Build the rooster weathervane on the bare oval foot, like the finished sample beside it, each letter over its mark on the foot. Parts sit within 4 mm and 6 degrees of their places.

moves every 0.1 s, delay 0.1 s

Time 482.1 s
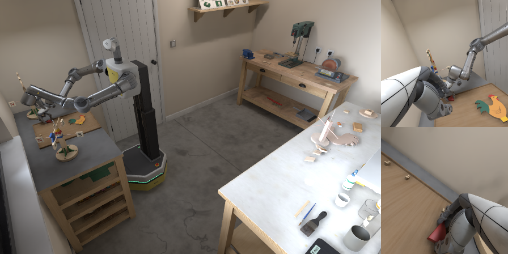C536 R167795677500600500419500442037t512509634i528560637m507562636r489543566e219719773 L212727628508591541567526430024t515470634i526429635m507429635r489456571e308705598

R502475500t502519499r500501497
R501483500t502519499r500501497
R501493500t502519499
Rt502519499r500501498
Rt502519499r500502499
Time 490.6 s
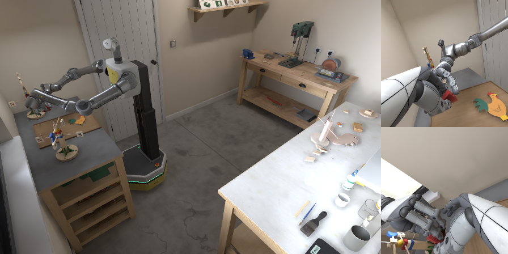C536 R208737633565527429425539446076t511505634i526596635m507597636r489543571e218719770 L215735631508591540564526427007t517461634i526438635m507438635r489453560e311711598

R492491517 L524496492490519508500t499483494
R490490520 L525495492489523509500t499483494
R489490521 L523496492490525509500t499483494
R489491519 L522496493491526509500t499483494
R494494512 L521497493492527509500t499483494
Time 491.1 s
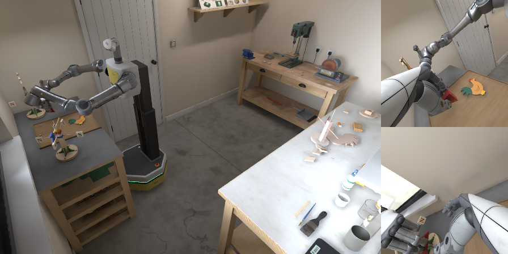C536 R202733643565527429425539446076t511505634i526596635m507597636r489543571e218713778 L226734626504598520526519405007t517461634i526438635m507438635r489453560e312708595

L520497492493528509500t499483494
L520497492494528509500t499483494e494486501
L520497492495528508500t499483494e497479497
L519496492496528507500t499483494e498472496
L519496492498529507500t499483494e500467495
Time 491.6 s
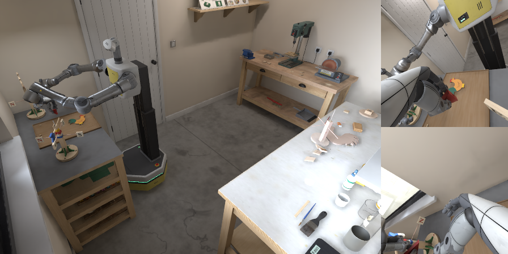C536 R201732644565528429425539446076t511505634i526596635m507597636r489543571e218712778 L235733621495599510469508405007t517461634i526438635m507438635r489453560e312700593

L519497491499529507500t499483494e499467496
L519497489500528506500t499483494e499470498
R502499500 L520497488502528505500t498483494e499473499
Re499501497 L520497486503529505500t498483494e499474500
L520497484504528505500t498483494e499475501
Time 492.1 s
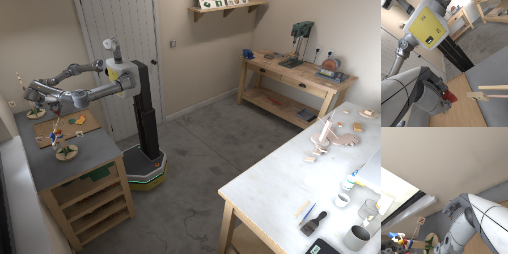C536 R201733644565527429425539446076t511505634i526596635m507597636r489543571e218712779 L244732615490598517425504433007t517461634i526438635m507438635r489453560e314685589

L520497482504526504500t498483494e499480501
L517498479504520502500t498484494e500487502
L513499479503513501500t498484494e497489503
L508500486501507500500t498484494
Lt498484494
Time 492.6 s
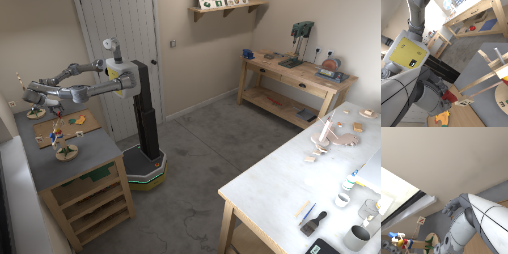C536 R201733644565528429425539446076t511505634i526596635m507597636r489543571e218712779 L251732607492597525410504456007t517461634i526438635m507438635r489453560e315677588

Lt498484494
Lt498484494
Lt498484494
L502499500t498484494
L503499498t498484495
L504499494500501499500t498484495
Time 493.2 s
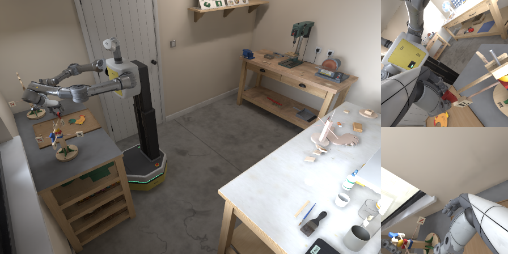C536 R201733644565528429425539446076t511505634i526596635m507597636r489543571e218712779 L250732607493597524410504456007t517461634i526438635m507438635r489453560e315677589

L504499493t498484495e496499505
L503499495t498483494e496498505
L503499497t498483494e496498504
Lt497483494
L503500499t497484494
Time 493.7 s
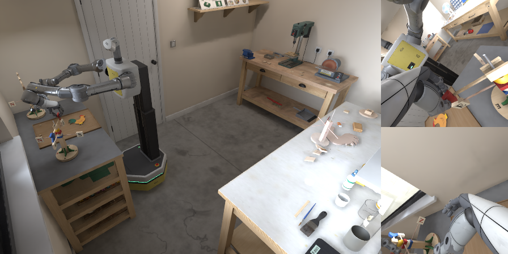C536 R201733644565527429425539446076t511505634i526596635m507597636r489543571e218712779 L251732604494597524410505457007t517461634i526438635m507438635r489453560e315676589

L503500500t497484494
L503500500t497484494
L503499499t497484494
L503499499498502500500t497484494
L503500500495506499500t497484495e491493510
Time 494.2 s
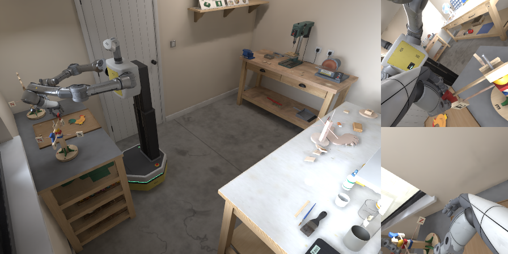C536 R201733644565528429425539446076t511505634i526596635m507597636r489543571e218712779 L252732604494597523410505457007t517461634i526438635m507438635r489453560e315676589

L503500501492508498500t497484495
L503499502490509498500t497484495e489490513
L503500502490510498500t497483494
L503500501491510498500t497483494e490493513
L503501500494507499500t497484494
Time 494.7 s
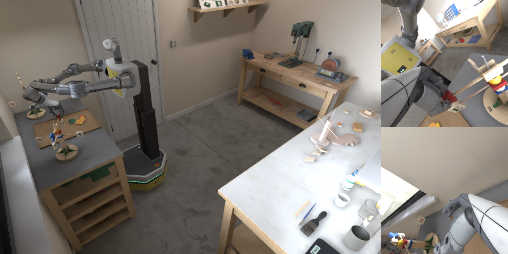C536 R201733644565527429425539446076t511505634i526596635m507597636r489543571e218712779 L252733604500600508404503472007t517461634i526438635m507438635r489453560e312670594

L503499499497503500500t497484494
Lt497484494
L502499500t497484494
Lt496484494
L502500499t496484494e496499505
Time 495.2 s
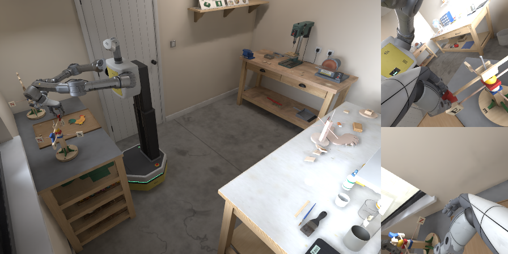C536 R201733644565528429425539446076t511505634i526596635m507597636r489543571e218712779 L253733603501600506403502475007t517461634i526438635m507438635r489453560e311670594

L504500495498501500500t496484494e497497504
L505500491497501500500t496484495e498497503
L506501489497501500500t496484495e499495503
L506502490497501501500t496484495e498496502
L505501492497502501500t496484494m500507497
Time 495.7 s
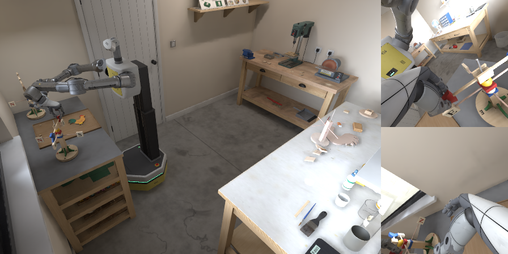C536 R201733644565527429425539446076t511505634i526596635m507597636r489543571e218712779 L254734600501600502403501476007t517461634i526438635m507438635r489453560e312666594

L504500494t496484494
L503500496498501500500t496484494
L503500497t496484494
Lt496484494
Lt496484494
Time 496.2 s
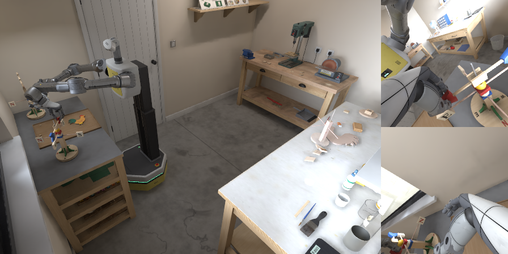C536 R201733644565527429425539446076t511505634i526596635m507597636r489543571e218712779 L255735597501600499402500478007t517461634i526438635m507438635r489453560e313666594

Lt496484495
Lt496484495
Lt498492498i499504499m500504499
Lt500500499i500499500m500501500
Lm500499500
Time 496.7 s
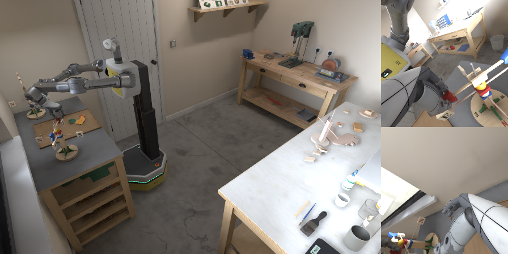C536 R201733644565528429425539446076t511505634i526596635m507597636r489543571e218712779 L255735597501600499402500478009t516463634i526437635m507437636r489453560e313666594

Lt500500499i500499500
Lt500501500i500499500m500499500
Li500499500m500499500
Lt499505500i500496499m500495499r500500501
Li500496500m500495500r500502505
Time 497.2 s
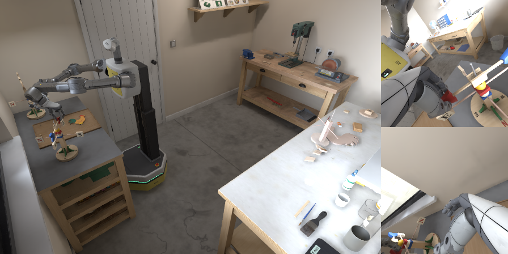C536 R201733644565528429425539446076t511505634i526596635m507597636r489543571e218712779 L255735597501600499402500478014t516465634i526435635m507435635r489453560e313666594

Li500496500r500501505
Lt500501500r500501506
L502494500t499503500i500496500m499496500r500501505
L502486500t499505501i500494501m499494500r500502505
L502478501
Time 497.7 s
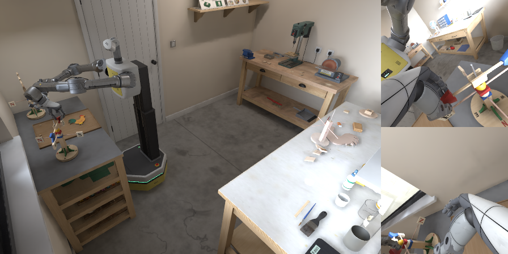C536 R201733644565527429425539446076t511505634i526596635m507597636r489543571e218712779 L255732597500600499402500478026t515471634i526428635m507428635r489456569e313665594

L502474501i500497500r500501502e498487507
L502475500t500501500e497485509
L502478500e496485510
L502486500e496490509
L502493500
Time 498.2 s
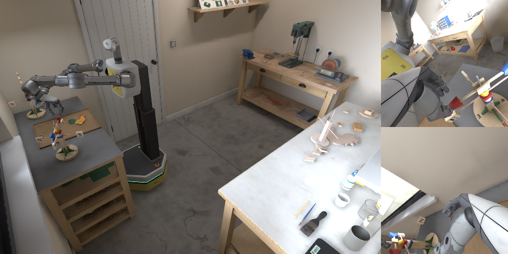C536 R201733644565527429425539446076t511505634i526596635m507597636r489543571e218712779 L255721597500600499402500478031t515473635i526425635m506425635r489457571e313656596

hold
hold
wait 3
L503500500
hold
L502500500
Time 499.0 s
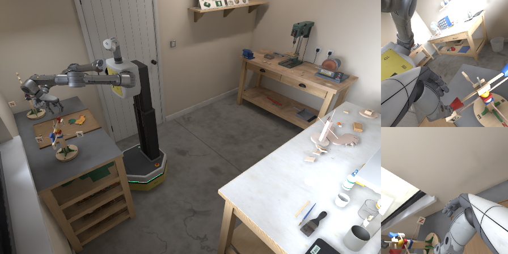C536 R201733644565528429425539446076t511505634i526596635m507597636r489543571e218712779 L255721597500600499402500478031t515473635i526425635m506425635r489457571e313656597

hold
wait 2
Lt499504501i499495502m500504497
Lt497515502i497482503m499518485
Lt496527501i496471501m499526467
Lt495530498i495471497m500522458
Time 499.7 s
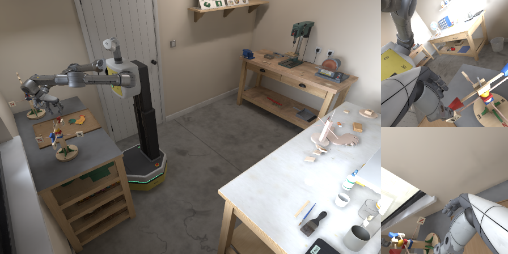C536 R201733644565528429425539446076t511505634i526596635m507597636r489543571e218712779 L255721597501600499402500478053t511494637i522400638m505449609r489457571e313656597

Lt497522496i494482496m501507467
Li495492497m501502483
Lm501501493
Lm500500495
L504499501t501496501i500501500m500499496
